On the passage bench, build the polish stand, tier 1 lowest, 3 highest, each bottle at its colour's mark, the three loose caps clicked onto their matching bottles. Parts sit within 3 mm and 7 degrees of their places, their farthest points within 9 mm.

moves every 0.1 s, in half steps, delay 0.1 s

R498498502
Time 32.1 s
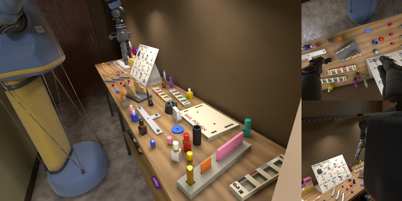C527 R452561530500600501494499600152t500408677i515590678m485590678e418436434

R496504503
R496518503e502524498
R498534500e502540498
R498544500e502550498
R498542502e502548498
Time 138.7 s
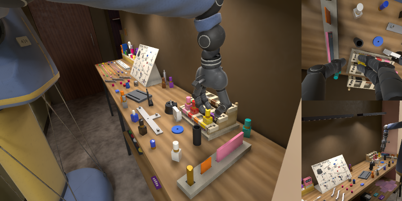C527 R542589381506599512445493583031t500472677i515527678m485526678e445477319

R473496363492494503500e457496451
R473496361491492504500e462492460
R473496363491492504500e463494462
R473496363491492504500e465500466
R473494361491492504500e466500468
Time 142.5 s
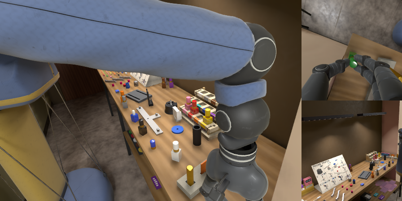C527 R529609309500600500435500576008t500485675i515515677m485516677e426484299

R498484502e510494508
R498468502
R499446504
R495428505
R499400518t500518492i500485494m500485494
R501386540500502500500t500520491i500483493m500483493
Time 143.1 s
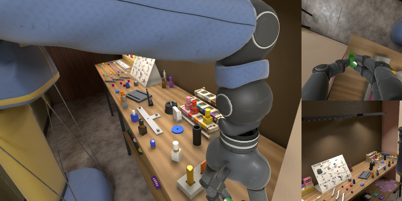C527 R529598310500600500435500576008t500485675i515515677m485516677e424478298

R507392572t500522489i500481492m500481492e518456521
R510410600e535458534
R512440624501500504500e545452549
R512468636e552466554
R513488638500502502500e555484555
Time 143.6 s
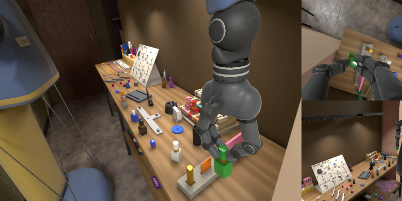C527 R531576332500600500436500576007t500485675i515515677m485515677e430466305

R511496640502502502500e555488557
R511498640502502502500e557474567
R513494640e557476571
R511494640e557492571
R513496640502502502500t500519491i500483493m500483493e558504573
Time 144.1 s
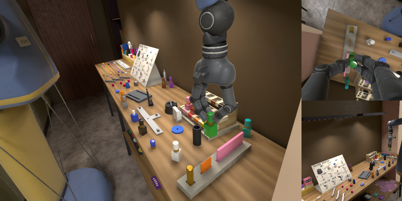C527 R535576368499600500437499577007t500485675i515515677m485515677e444461322

R513496638t500517492i500485494m500485493e556506575
R513498640t500518492i500484494e555506580
R513496638502502500500t500520490i500482492m500482492e553506582
R513496640t500522489i500481491m500481491e552508588
R513496640e548488599
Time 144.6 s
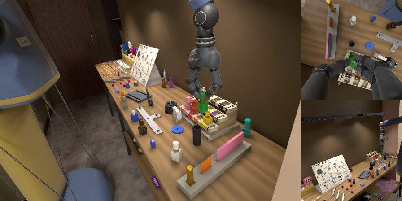C527 R539576404498600501438498578008t500485675i515515677m485515677e457460343

R513496638502500500500i500481492e546482608
R512494634e541492602
R510502622502502500500e537512593
R507520598t500517492i500485494m500485493
R506538566t500514494i500487495m500487495
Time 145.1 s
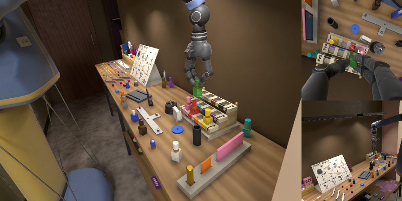C527 R542577438497600502439497579007t500485675i515515677m485515677e467459367

R502548534t500517493i500485494m500485494
R498540513t500520491i500483493m500483493
R496522503t500522489i500481492m500481491
Rt500517492i500485494m500485493
R496496503t500514494i500487495m500488495
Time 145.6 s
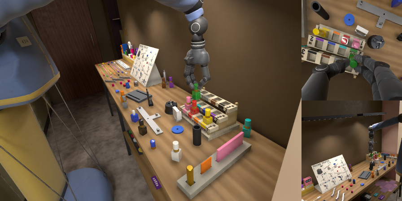C527 R543587445497600503439496579008t500485675i515515677m485515677e469465371

hold
Rt500514494
hold
hold
R498496500
hold
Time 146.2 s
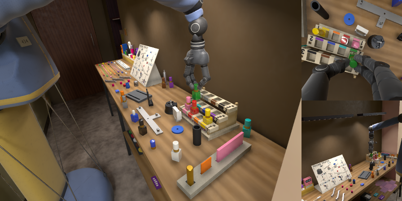C527 R543587445498600503439496579008t500485675i515515677m485515677e469465371

hold
R498498502
hold
R498500502500502500500
R498504502500508502500
R496508503500510502500
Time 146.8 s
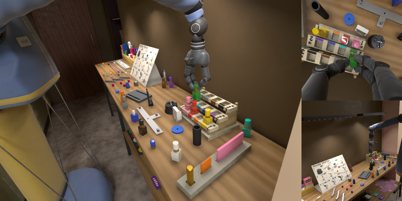C527 R543588445497600503442496581008t500485675i515515677m485515677e470466371

R496510503
R498510502
R498514502
R496516503
R496518503
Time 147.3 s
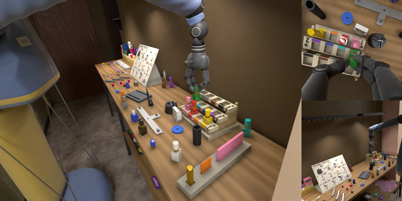C527 R543592445497600503443495582008t500485675i515515677m485515677e470469372

R496512501
hold
Rt500516493i500485494m500485494
Rt500519491i500483493m500483492
Rt500521490i500481492m500481491
Rt500511495i500490496m500490496
Rt500499500i500500501m500500501
